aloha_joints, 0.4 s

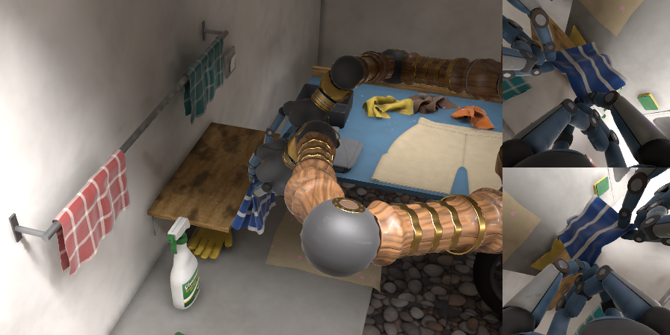R joints 44 72 -76 132 54 -86 73, 650 -37 1291, 55 34 -77, 81 0 58, 0, tips 0 -3 174, -25 0 111, 8 12 180, 18 0 144. L joints 53 108 -95 134 63 -50 89, 649 80 1293, 54 -35 -76, -81 1 -58, 0, tips 0 5 175, -27 0 110, 5 -14 183, 12 0 139. Torso joints 505. Base. Camera 279 1205 2206, 27 -76 -59, -95 -32 -1
[0.933, 1.884, -1.658, 2.332, 1.097, -0.871, 1.555, 0.00, 0.000, 0.005, 0.175, -0.027, 0.000, 0.110, 0.005, -0.014, 0.183, 0.012, 0.000, 0.139, 0.771, 1.254, -1.320, 2.310, 0.948, -1.508, 1.275, 0.00, 0.000, -0.003, 0.174, -0.025, 0.000, 0.111, 0.008, 0.012, 0.180, 0.018, 0.000, 0.144, 0.505, 0.000, 0.000, 0.000]

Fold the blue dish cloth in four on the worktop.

[0.888, 1.873, -1.665, 2.303, 1.003, -0.894, 1.597, 0.00, 0.000, 0.001, 0.172, -0.026, 0.000, 0.114, 0.005, -0.008, 0.179, 0.018, 0.000, 0.129, 0.804, 1.247, -1.325, 2.295, 0.893, -1.457, 1.220, 0.00, 0.000, -0.002, 0.173, -0.026, 0.000, 0.114, 0.007, 0.009, 0.178, 0.026, 0.000, 0.134, 0.504, 0.000, 0.000, 0.000]
